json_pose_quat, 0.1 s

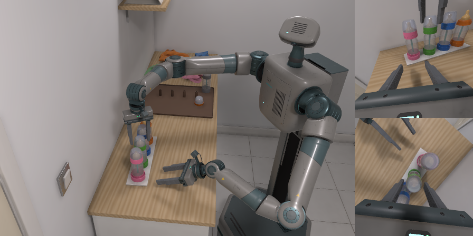R 748 -130 162, 0 0 -100, 100 -1 0, 70. L 689 29 58, 71 -56 -42, -61 -79 0, 76. Base. Camera 1009 1047 1111, -29 -77 -57, -94 35 1
{"right": {"position": [0.748, -0.130, 0.162], "rotation": [0.001, 0.712, 0.702, -0.002], "gripper": 0.070}, "left": {"position": [0.689, 0.029, 0.058], "rotation": [0.175, 0.798, -0.274, 0.507], "gripper": 0.076}, "base": [0.000, 0.000, 0.000]}

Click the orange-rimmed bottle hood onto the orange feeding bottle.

{"right": {"position": [0.747, -0.131, 0.181]}}
